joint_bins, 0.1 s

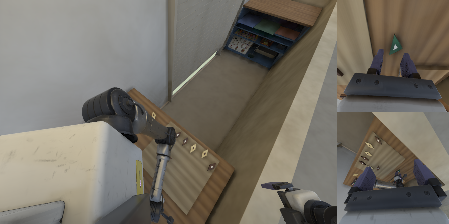R joints 84 29 -79 107 88 -99 78, 480 -81 1244, 0 0 -100, 0 -100 0, 94. L joints 24 5 -107 108 21 -95 -126, 78 -70 874, 0 0 -100, -83 -56 0, 44. Torso joints 538. Base. Camera 170 63 1668, 8 46 -88, 99 -16 0

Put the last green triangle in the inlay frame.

128 128 128 128 128 128 128 255 128 126 128 126 129 128 127 119 128 128 128 128
